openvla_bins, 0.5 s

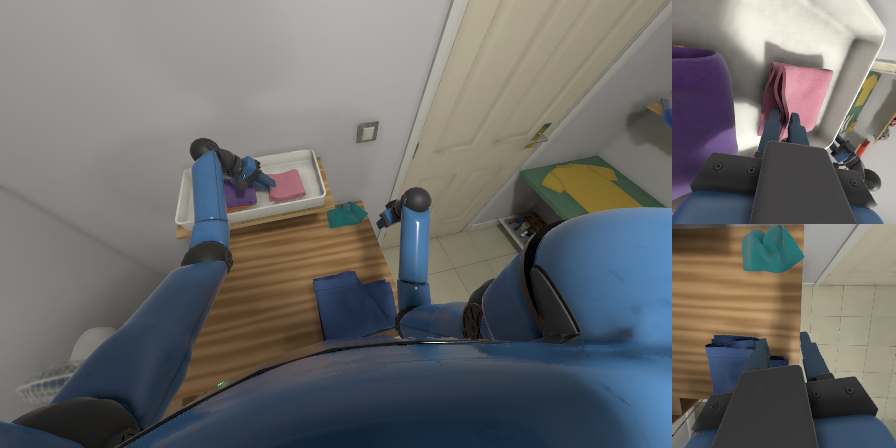R 185 -6 823, -15 25 96, 91 -35 23, 45. L -236 -140 798, 57 27 78, 77 -50 -39, 15. Base. Camera 1749, 0 -55 -84

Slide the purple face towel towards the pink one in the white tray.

128 128 128 128 128 128 121 127 127 125 128 128 128 49 128 128 128
